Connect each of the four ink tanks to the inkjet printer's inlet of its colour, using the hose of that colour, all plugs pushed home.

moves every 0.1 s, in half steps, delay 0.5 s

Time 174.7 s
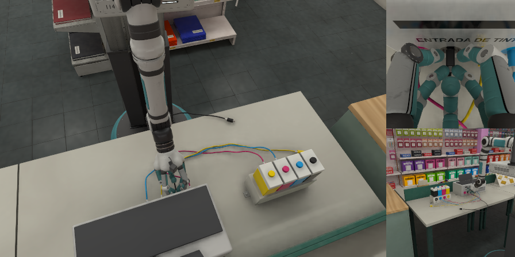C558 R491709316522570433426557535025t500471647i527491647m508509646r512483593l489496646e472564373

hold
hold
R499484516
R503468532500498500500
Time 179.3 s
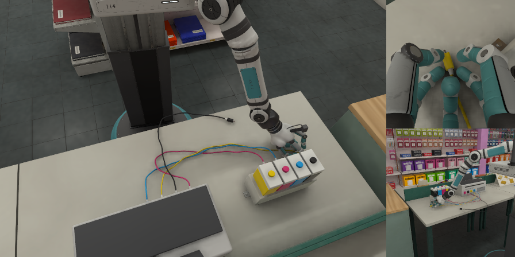C558 R611720361571563469430563467029t500471647i527491647m511513646r512483593l484494646e520595410

Rm499505502l496502502
Rm500506502l494501502
hold
hold
hold
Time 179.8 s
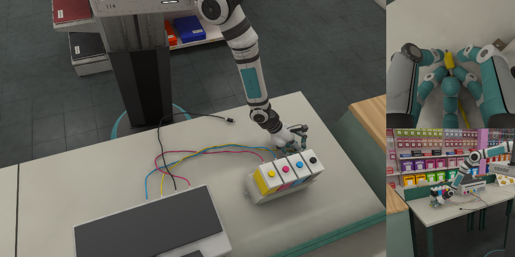C558 R611720361571563469430563467025t500471647i527491647m507510647r512483593l488496647e520595410

hold
Rm492489492l513505492
hold
Rm493490493l511504493
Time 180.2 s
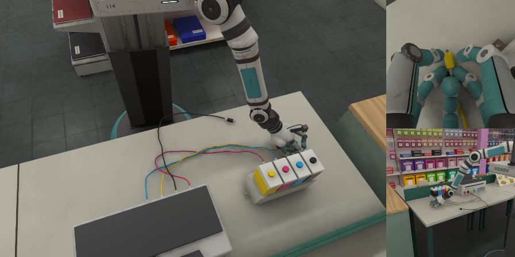C558 R612720361571563469430563467026t500471647i527491647m507510647r512483593l487496647e520595410

Rm494494495l507504496
Rm493495495
hold
hold
hold
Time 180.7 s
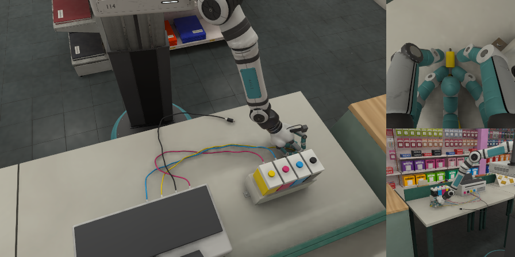C558 R611721361571563469430563467023t500471647i527491647m506507645r512483593l491496645e520595410

hold
R490480508
R481464515500504500500
R461448517500514500500
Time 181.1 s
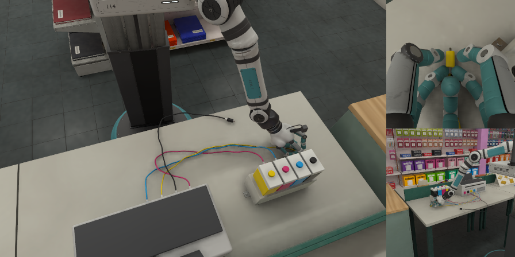C558 R611721361571563469430563467023t500471647i527491647m506507645r512483593l491496645e520595410

R439442514500524500500
R422444501498532500500
R412454491498534500500
R406466485500536500500
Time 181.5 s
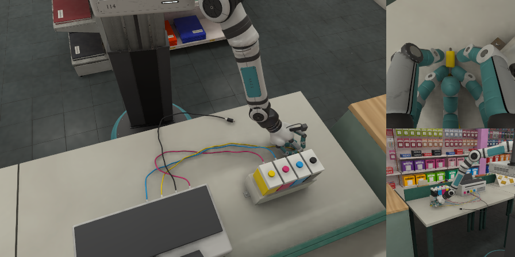C558 R610717362571563468429563468023t500471647i527491647m506507645r512483593l491496645e521589410

R407474479500538500500
R409482473500538502500
R411490471500538500500
R415498467500538500500
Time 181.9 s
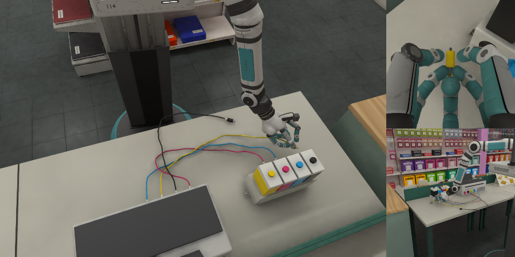C558 R595706362563563454424563483023t500471647i527491647m506507645r512483593l491496645e522572411

R421502465500538500500
R433510464500536500500
R445518464500532502500
R467522471498526502500
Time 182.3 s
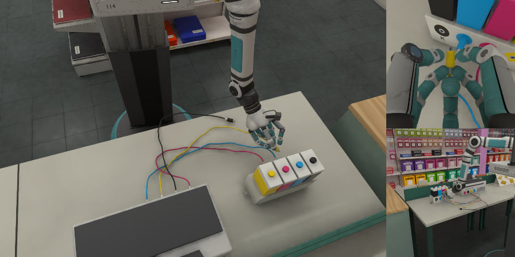C558 R575702357548563439423563504023t500471647i527491647m506507645r512483593l491496645e521565410

R485522479498518500500
R494514490
R496504498500502500500
hold
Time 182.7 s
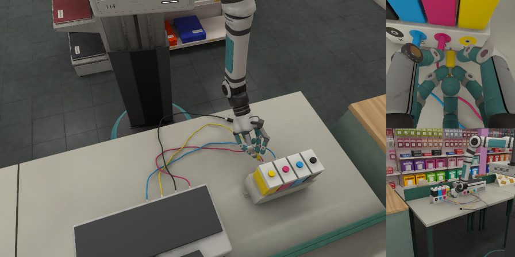C558 R560705348531563429426563524023t500471647i527491647m506507645r512483593l491496645e519566407

R498496502
hold
hold
R500500492504500500500
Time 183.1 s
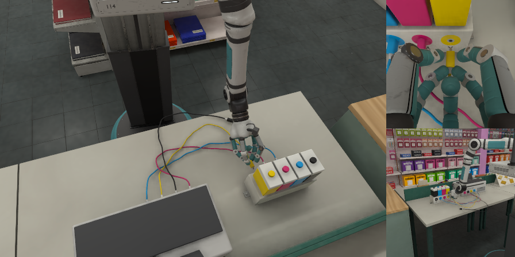C558 R558708345525563426428563529023t500471647i527491647m506507645r512483593l491496645e519570407

R503500484506498502500
R503500482506498502500
R502502486502498500500
R500502492
R500502496
R500498496500500500500
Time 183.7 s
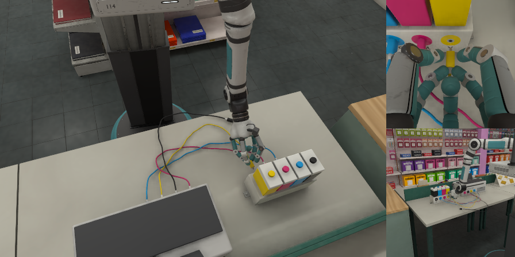C558 R559708344525564428428562530023t500471647i527491647m506507645r512483593l491496645e519570406

R500494494
R502492490500502500500
R504492488
R504492486
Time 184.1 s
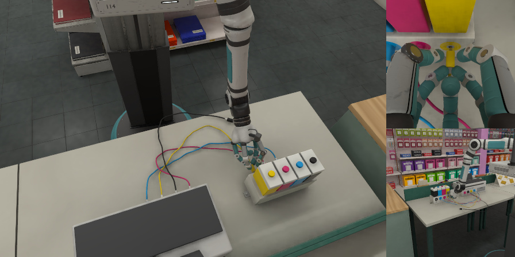C558 R559709341525566429427561530023t500471647i527491647m506507645r512483593l491496645e518571404

R505492482
R507490478m496491495l509501495
R507490476
R509490474m498490495l510499496
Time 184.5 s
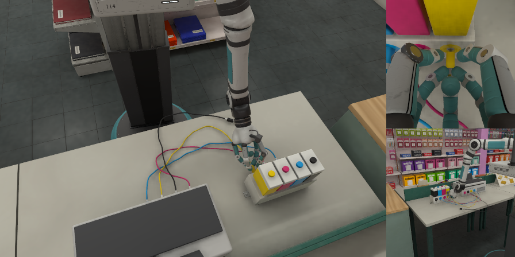C558 R560709340524566429427561531024t500471647i527491647m505508645r512483593l490497645e517571404

R509490470m497491495l510500496
R511490468
R511488468
R511490468
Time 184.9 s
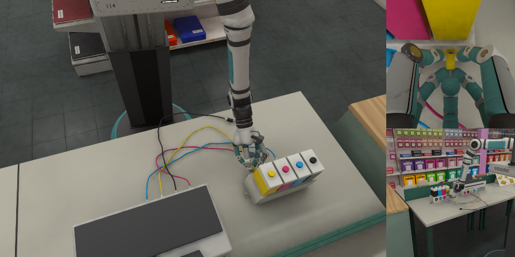C558 R561708339524567429426560531024t500471647i527491647m503511645r512483593l488499645e517570404

Ri502497501
R509492470t500497501i503496502
Rt500495501i504494502
R509494474i506492503
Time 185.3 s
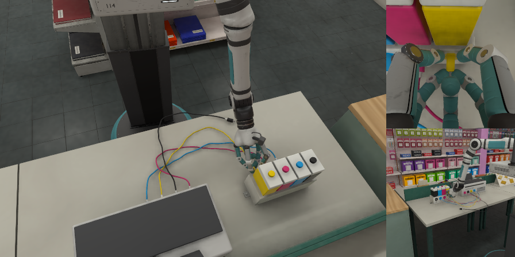C558 R561707337524567430426559532025t500473646i526492646m501513645r512483593l487502646e517570403

R502500488t500494502i507491503
R496506504
R494510510t500500501i501500500
R492508512i500505499m495492495l509502496
